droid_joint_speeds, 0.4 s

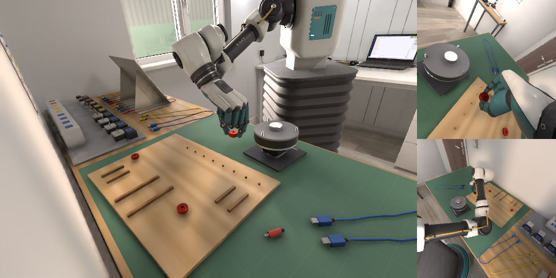R joints 26 51 100 80 -91 -38, 477 -387 131, 1 0 -100, 59 80 0, 10, tips 15 29 124, 15 65 126, 7 45 62, -10 42 56, -22 42 51. Torso joints 353. Base. Camera 975 -434 387, -88 -3 -48, 1 100 -9

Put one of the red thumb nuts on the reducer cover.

[-0.06, -0.18, 0.34, 0.12, -0.28, -0.16, 1.00, 0.000, 0.000, 0.000, 0.000, 0.000, 0.000, 0.000, 0.000, 0.000, -0.002, 0.002, -0.002, 0.000, 0.000, 0.000, 0.000, 0.000, 0.000, 0.000]
